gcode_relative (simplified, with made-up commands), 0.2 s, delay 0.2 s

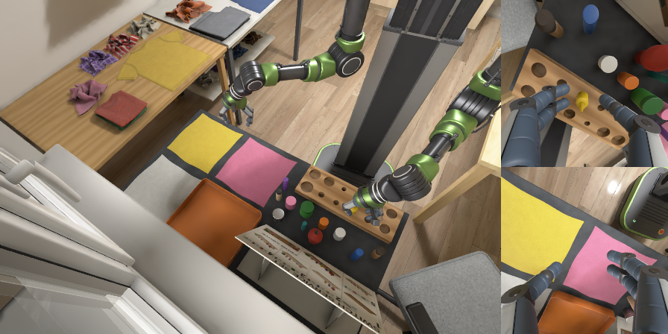R 339 -511 163, 0 0 -100, -42 91 0, 65, tips 0 -42 145, 12 41 147, -12 41 147. L 491 35 122, 0 1 -100, 37 -93 -1, 43, tips 0 30 145, 12 -30 147, -12 -30 147. Base. Camera 933 -79 1000, -43 -29 -85, -46 88 -7

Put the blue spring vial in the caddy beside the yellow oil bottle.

T1 G91 G1 X0.0 Y0.0 Z0.0 A0.0 B0.0 C0.0 S65.4
T2 G91 G1 X23.6 Y9.7 Z0.1 A0.0 B0.0 C0.0 S42.5
